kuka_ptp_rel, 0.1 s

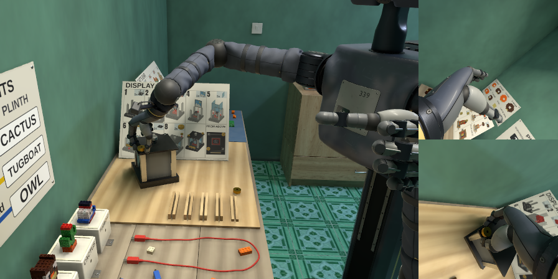R joints 96 51 -107 95 57 -88 108, 590 -362 152, -1 0 -100, 49 -87 0, 29, tips 14 24 124, 24 69 125, 6 69 125, -9 42 57, -22 40 53. L joints 25 19 16 140 0 -65 95, 517 364 481, 95 -28 14, -25 -94 -22, 96, tips 15 12 123, 21 -106 124, 4 -106 125, -13 -107 122, -28 -104 102. Torso joints 692. Base. Camera 792 610 608, -37 -84 -40, -92 40 3

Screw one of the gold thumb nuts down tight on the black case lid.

R: PTP_REL {A1 -0.12, A2 3.48, A3 0.33, A4 1.88, A5 -0.49, A6 7.22, A7 -10.71}
R: GRIP(30.6)
R: SET_ring({ring_x 0.8, ring_y -0.1, ring_z 3.7})
